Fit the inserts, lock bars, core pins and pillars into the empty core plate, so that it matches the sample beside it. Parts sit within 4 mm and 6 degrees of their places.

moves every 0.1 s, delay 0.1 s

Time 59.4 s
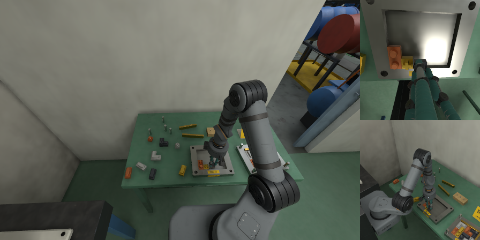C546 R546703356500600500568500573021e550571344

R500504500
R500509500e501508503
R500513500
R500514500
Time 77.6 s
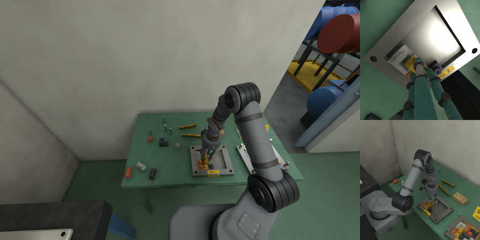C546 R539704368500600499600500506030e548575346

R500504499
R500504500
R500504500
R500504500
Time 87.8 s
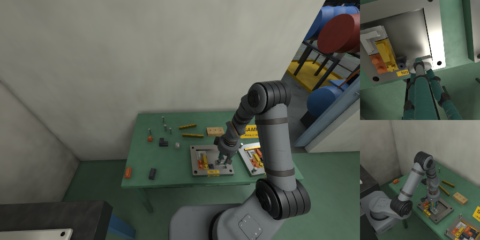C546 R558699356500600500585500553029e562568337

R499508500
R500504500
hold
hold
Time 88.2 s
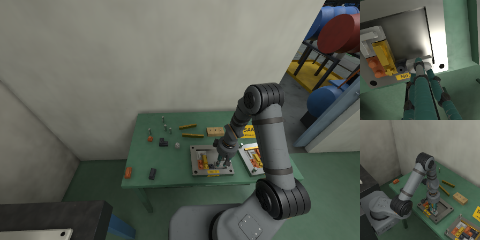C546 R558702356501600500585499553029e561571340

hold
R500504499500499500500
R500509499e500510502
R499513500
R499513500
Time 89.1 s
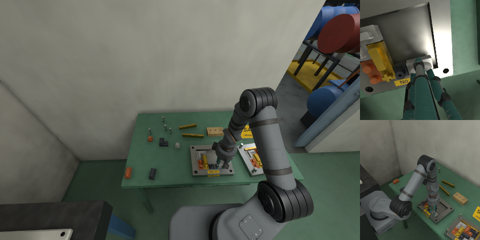C546 R558709356501600500584499554029e560577343

hold
Re501499497
hold
hold
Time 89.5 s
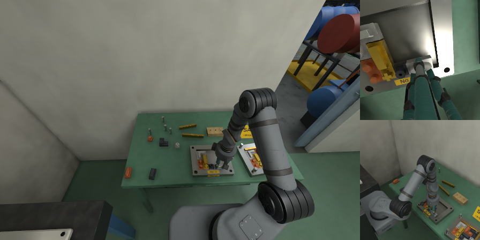C546 R557709355501600500584499554029e560578342

R500500500500500500510
R500500500500500500509
hold
hold
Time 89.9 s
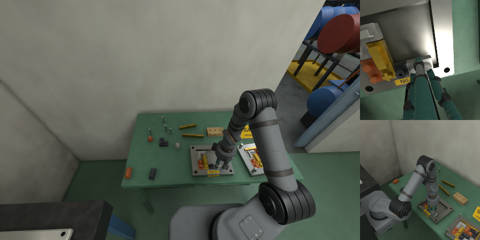C546 R557710355501600500584499554033e560578342

R500499500
R500496500
R500492499
R500489499
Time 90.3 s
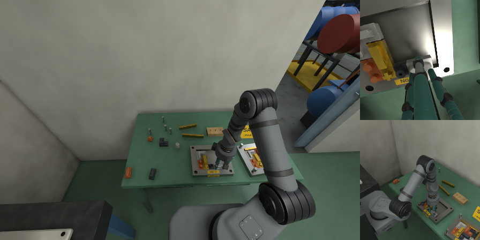C546 R557709355501600500584499554038e560577342

R500489500
R500493500
hold
hold
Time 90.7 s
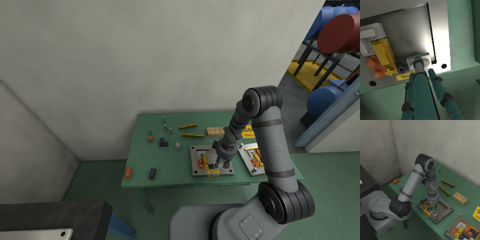C546 R557704355501600500584499554038e561574340

R497494500500500500507
R491487500500499500500
R478486498500497500500
R464488497500496500500
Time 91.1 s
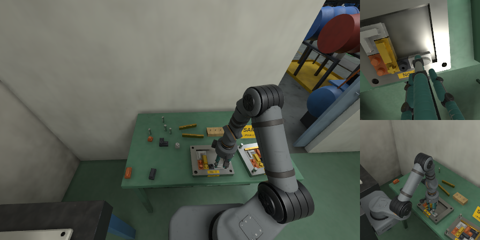C546 R555702355501600500584499554045e559571338

R454493497500496500500
R450498497500495500500
R448500497499495500500
R448500496499495501500
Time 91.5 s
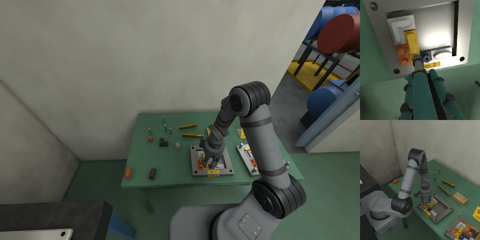C546 R537698354501600501580499560045e546568336

R449501496500495501500
R449501496500495501500
R448500496500495501500
R450500496500495500500
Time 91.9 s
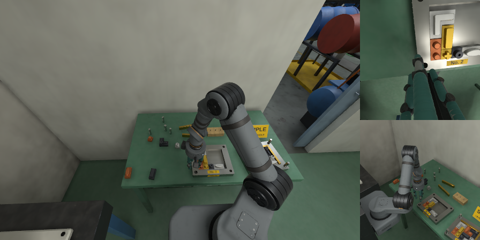C546 R514699352500600500575500566045e528570335

R449500497500495500500
R449501497500495501500e471508494
R449501496500495501500
R449500496500495501500
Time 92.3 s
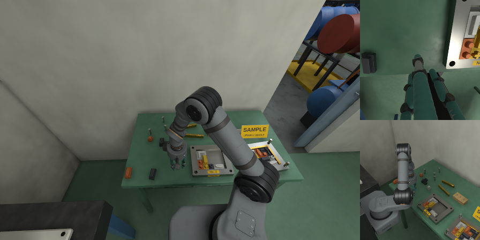C546 R491699350501600500570500571045e513573333

R448501497500495501500
R448502497500494501500
R451504497501495501500
R456508497501496501500
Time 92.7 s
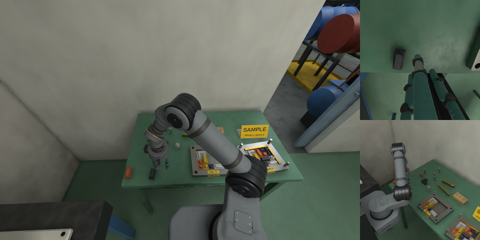C546 R468699348500600499564500577045e498577331

R471514498500497501500
R488519499
R498514500
R500506501
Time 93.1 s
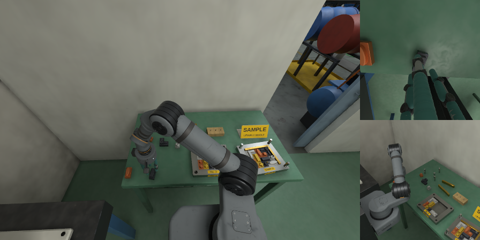C546 R455705346501600499561500579045e488585331

hold
hold
hold
R501500500
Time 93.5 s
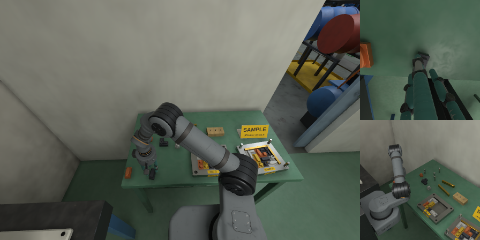C546 R455707347500600500561500579045e487586331

hold
hold
R499506500
R498512499
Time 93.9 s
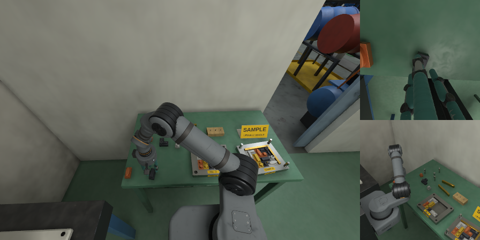C546 R455707347500600500561501579045e487586331

R498513499
R500511500
R500506500
R500503500
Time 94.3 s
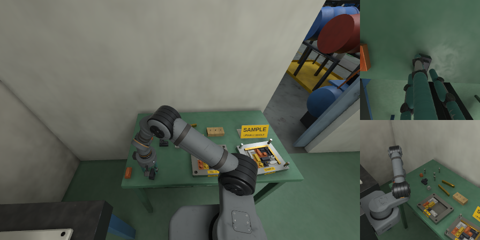C546 R455712346500600500561500579045e486590332

hold
hold
hold
R500500500500500500473
hold
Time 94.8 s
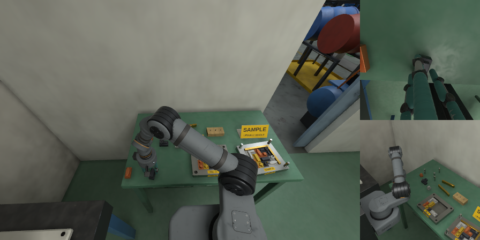C546 R454713346500600500561501579045e485590332

hold
hold
hold
hold
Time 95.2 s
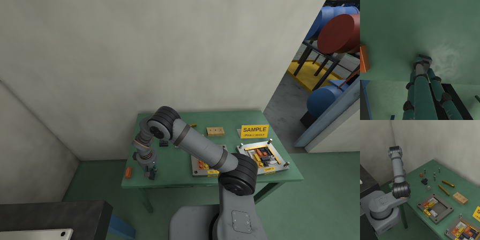C546 R454713346500600500561501579031e485590332

hold
hold
hold
hold
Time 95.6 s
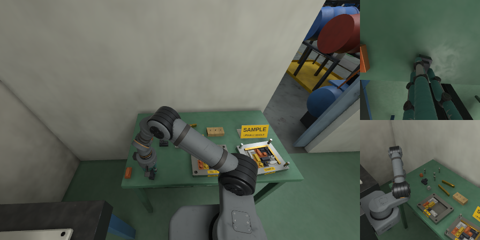C546 R454713346500600500561501580030e485590332

R500495500
R500489500
R502478500
R507471501500503499500
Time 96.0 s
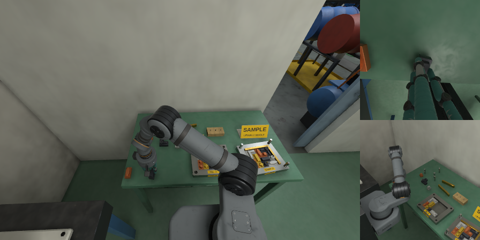C546 R454711346499600500561501579030e486589331

R523474504500510499500
R540481508500516500500
R548487509500519500500
R550490510500520500500
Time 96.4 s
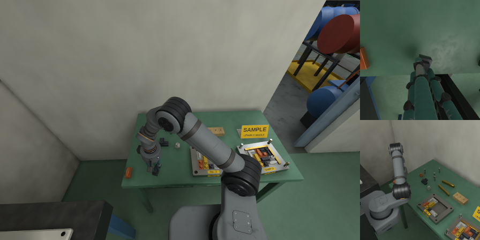C546 R464700348500600500571500570030e496579331

R549492510499521499500
R549492509499521499500e538491504
R550492510500520499500e539491502
R551492509500520500500e535490505
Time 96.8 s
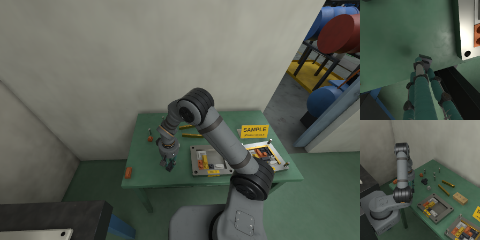C546 R486697353500600500590500544030e512573333

R549492509500521500500e535490504
R549492509499521499500
R550492509499520499500
R550492509500520500500
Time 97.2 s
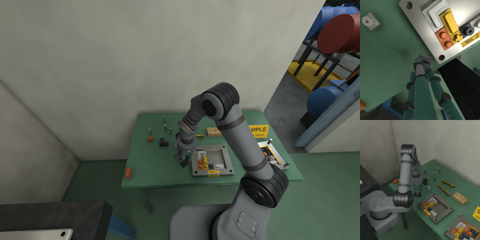C546 R508694357499600500599500514030e529569335

R549492510500520500500
R549492510500521499500
R549493510500521499500
R548495509500520500500
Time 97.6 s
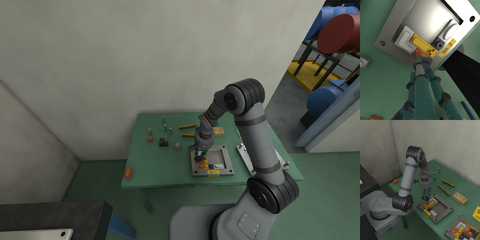C546 R530691362499600500598501482030e545566336

R544503508500518500500
R535513507500514499500
R519519504500508499500
R505521502
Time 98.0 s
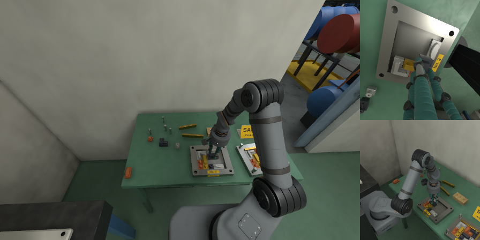C546 R549693366499600500590501456030e557568338

R499518500
R499513499
R500508499
R500504500
